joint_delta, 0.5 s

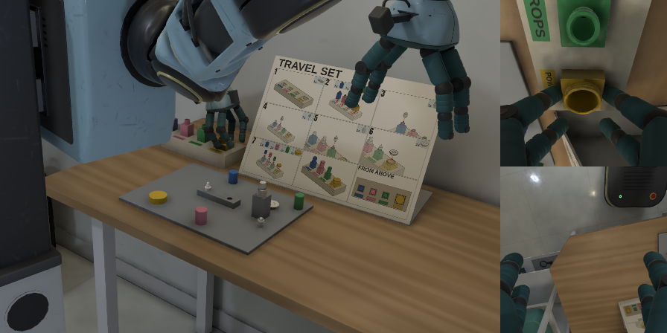R joints 50 130 -29 130 127 -94 -75, 260 -398 1137, 0 0 -100, 0 100 0, 112, tips 19 -66 131, 19 66 131, -19 66 131, -19 -66 131. L joints 72 44 -92 68 -81 62 31, 562 246 818, 6 -29 -96, 98 20 0, 35, tips 19 24 132, 19 -27 131, -19 -23 131, -19 24 131. Torso joints 708. Base. Camera -348 -750 1350, 64 65 -41, 73 -68 6

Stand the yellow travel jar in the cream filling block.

L500501500501500500500514t500508499i500495500m500493500r500506500
